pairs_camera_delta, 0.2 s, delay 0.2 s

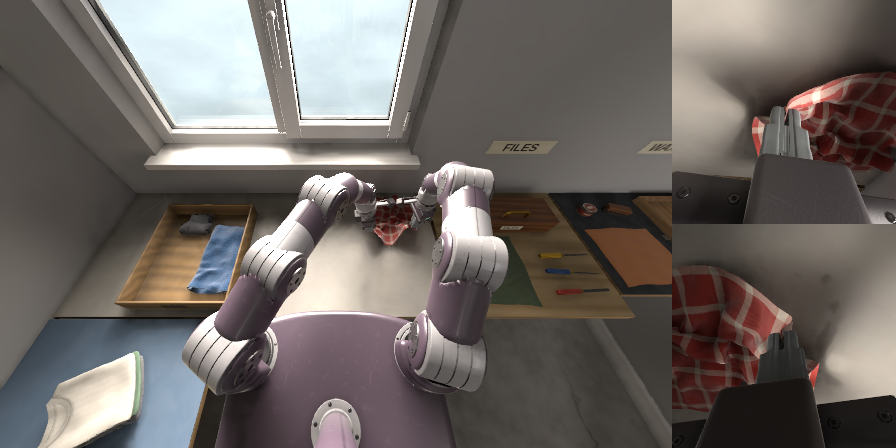R 318 1 908, 1 57 82, 14 81 -57, 2. L 135 16 897, 21 51 84, 0 -86 52, 2. Base. Head 0 55. Camera 1647, 0 -57 -82

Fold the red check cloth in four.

R: position x=-46 y=-1 z=-80 rotation rx=-0.5 ry=+1.8 rz=+3.3 grip=-2 | L: position x=-65 y=-4 z=-79 rotation rx=-1.5 ry=-8.0 rz=+5.7 grip=-2 | base forward=+0 left=+0 turn_left=+0.0
